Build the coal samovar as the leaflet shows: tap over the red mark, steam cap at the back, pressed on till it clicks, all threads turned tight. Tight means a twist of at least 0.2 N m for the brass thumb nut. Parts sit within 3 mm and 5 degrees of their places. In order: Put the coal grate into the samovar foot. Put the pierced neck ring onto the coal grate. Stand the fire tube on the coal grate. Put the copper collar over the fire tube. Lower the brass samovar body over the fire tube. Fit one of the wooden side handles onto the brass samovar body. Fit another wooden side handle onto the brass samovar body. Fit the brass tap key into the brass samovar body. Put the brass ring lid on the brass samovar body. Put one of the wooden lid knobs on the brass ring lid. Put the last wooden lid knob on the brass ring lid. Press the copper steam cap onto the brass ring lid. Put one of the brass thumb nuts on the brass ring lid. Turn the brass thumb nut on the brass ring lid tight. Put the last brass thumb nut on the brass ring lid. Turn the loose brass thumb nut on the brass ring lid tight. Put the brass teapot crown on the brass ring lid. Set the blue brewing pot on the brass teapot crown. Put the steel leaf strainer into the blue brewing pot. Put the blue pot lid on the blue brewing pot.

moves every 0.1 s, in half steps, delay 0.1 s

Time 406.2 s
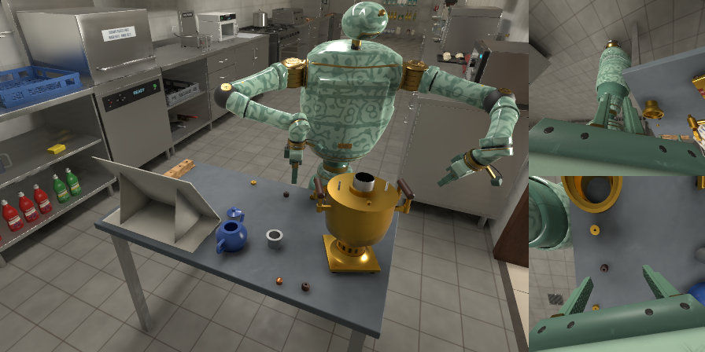C531 R529670522500600500492500400088e462593541 L656647481476586544413500452021e705588518

R476580545499490502500
R485562527499492502500
R493532513
hold
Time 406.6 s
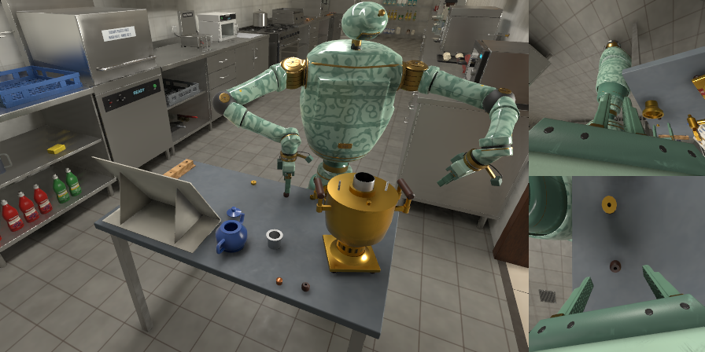C531 R524686530499600500499500400088e461600545 L656647481476586544413500452021e705588518

R500500500
hold
R500500500500500500460
R499498502500500500460
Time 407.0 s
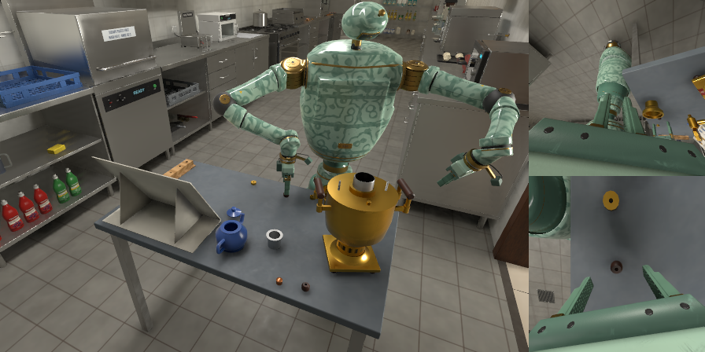C531 R524686530500600500499500400088e461600546 L656647481476586544413500452021e705588518

R499498502500500500460
hold
hold
R500500500498500499461
hold
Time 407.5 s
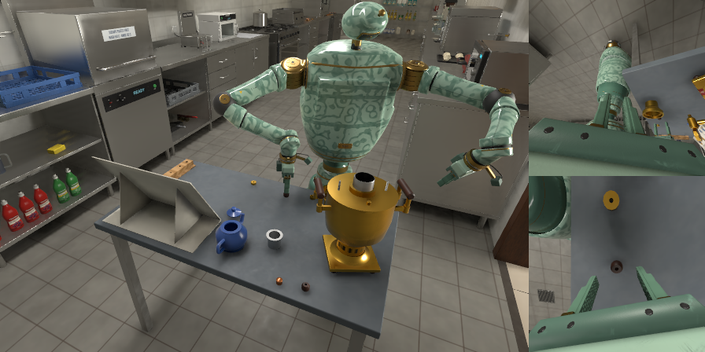C531 R524686530500600500499500400048e461600546 L656647481476586544412500452021e705588518

hold
R502502501
R502522501
R502542501501500498500
